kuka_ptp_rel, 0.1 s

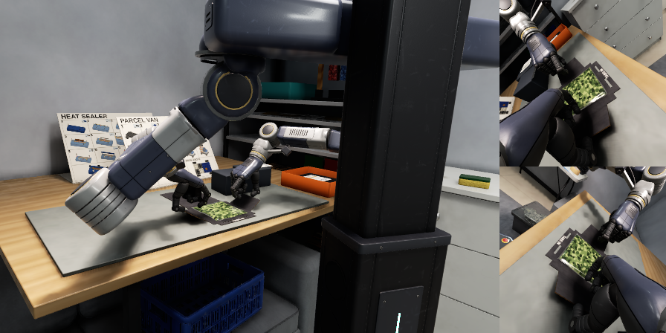R joints 10 64 -73 57 96 -77 -76, 485 49 33, 0 3 -100, -42 91 3, 27, tips 17 16 107, 16 75 107, 6 43 74, -10 40 66, -21 39 59. L joints 85 48 -88 103 79 -76 -52, 400 236 33, 1 -2 -100, -42 91 -2, 27, tips 17 -17 106, 17 -75 107, 6 -43 74, -10 -40 66, -22 -39 59. Torso joints 622. Base. Camera -546 366 363, 93 -30 -20, -30 -95 4

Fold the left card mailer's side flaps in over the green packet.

R: GRIP(21.8)
R: SET_thumb({thumb_x 1.1, thumb_y 0.6, thumb_z -0.4})
L: GRIP(21.6)
L: SET_thumb({thumb_x -1.0, thumb_y -0.4, thumb_z -0.2})
